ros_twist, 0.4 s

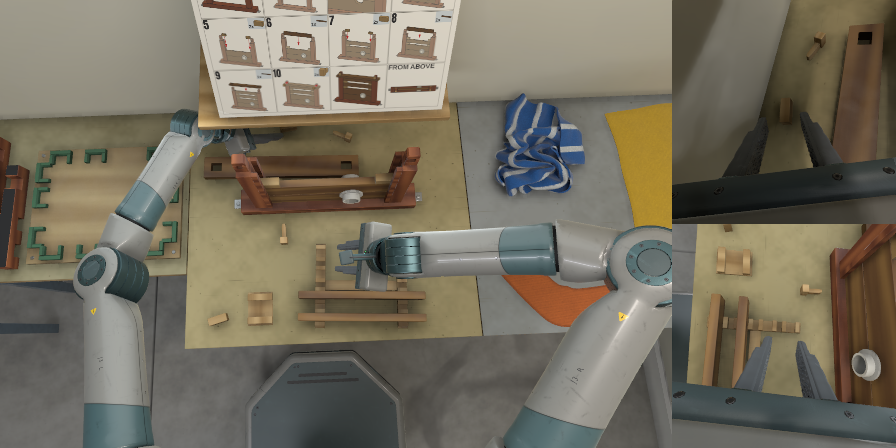R 513 -74 125, 14 40 -91, 99 -14 9, 37. L 872 88 56, 36 -54 -76, -92 -33 -20, 49. Base. Camera 363 -50 1110, 23 -1 -97, -4 -100 0

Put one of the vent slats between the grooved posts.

right_twist: {linear: {x: -0.135, y: -0.110, z: -0.080}, angular: {x: 0.04, y: 0.13, z: 0.15}}
right_gripper: {position: 0.037}
left_twist: {linear: {x: 0.000, y: -0.002, z: 0.000}, angular: {x: 0.00, y: 0.00, z: 0.00}}
left_gripper: {position: 0.049}
cmd_vel: {linear: {x: 0.000, y: 0.000}, angular: {z: 0.000}}
